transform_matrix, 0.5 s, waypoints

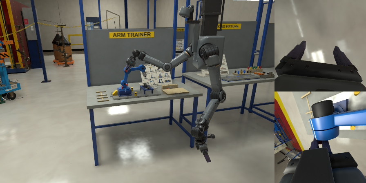R 749 -244 1057, 51 10 -85, -81 -27 -52, 16. L 72 531 596, -42 -3 -91, 9 99 -8, 94. Base. Camera 473 1702 1456, 8 -95 -31, -100 -8 -2
right matrix: 0.284 -0.812 0.510 0.749 -0.957 -0.272 0.100 -0.244 0.057 -0.516 -0.854 1.057; gripper: 0.016
left matrix: -0.902 0.092 -0.423 0.072 0.118 0.992 -0.035 0.531 0.416 -0.081 -0.906 0.596; gripper: 0.094
base: 0.000 0.000 0.000

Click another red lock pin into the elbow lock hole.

right matrix: 0.275 -0.815 0.511 0.748 -0.959 -0.268 0.089 -0.249 0.065 -0.514 -0.855 1.058; gripper: 0.000
left matrix: -0.901 0.092 -0.423 0.072 0.118 0.992 -0.036 0.530 0.417 -0.082 -0.905 0.595
